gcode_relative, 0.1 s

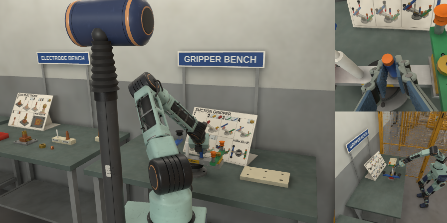R 704 -35 981, 76 0 -65, 0 -100 0, 17. Base. Camera -766 -162 1581, 95 19 -25, 19 -98 -3

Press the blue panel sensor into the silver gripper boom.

G91 G1 X0.0 Y0.0 Z0.0 A0.0 B0.0 C0.0 S0.0
